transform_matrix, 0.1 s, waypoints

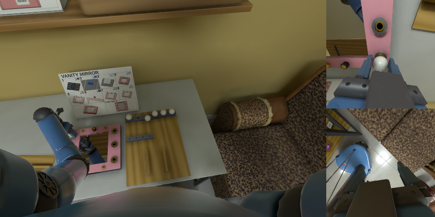R 32 -511 117, 0 0 -100, -40 -92 0, 94. L 416 554 73, 0 -1 -100, 0 100 -1, 47. Base. Camera 100 3 884, 54 3 -84, 5 -100 0
right matrix: 0.917 -0.400 -0.002 0.032 -0.400 -0.917 0.002 -0.511 -0.003 -0.001 -1.000 0.117; gripper: 0.094
left matrix: -1.000 -0.002 0.002 0.416 -0.002 1.000 -0.005 0.554 -0.002 -0.005 -1.000 0.073; gripper: 0.047
base: 0.000 0.000 0.000

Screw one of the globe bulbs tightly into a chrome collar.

right matrix: 0.920 -0.393 -0.005 0.031 -0.393 -0.920 -0.002 -0.511 -0.004 0.004 -1.000 0.117
left matrix: -0.875 -0.484 0.004 0.416 -0.484 0.875 -0.004 0.554 -0.001 -0.006 -1.000 0.074; gripper: 0.041
